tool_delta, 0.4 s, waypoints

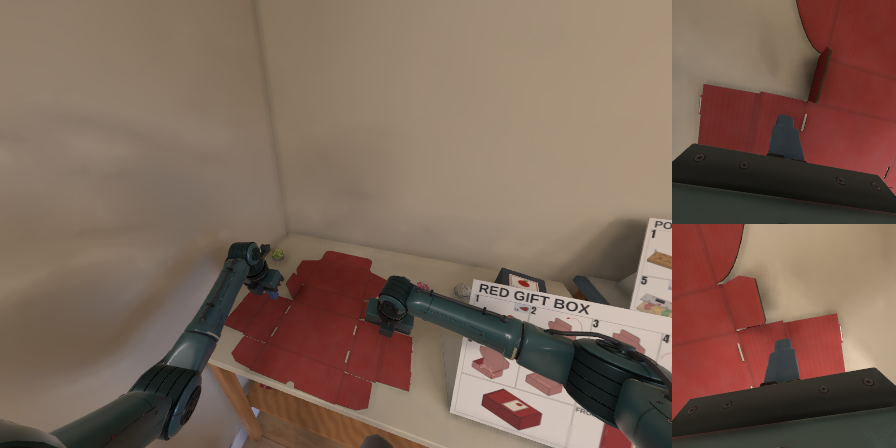R 134 576 377, 2 97 24, 94 6 -32, 0. L -197 567 490, 18 96 20, 94 -11 -32, 0. Base. Camera 1396, 0 52 85, 100 0 0

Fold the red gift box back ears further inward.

R551526517510500502500 L555492504476500494501 B500500500
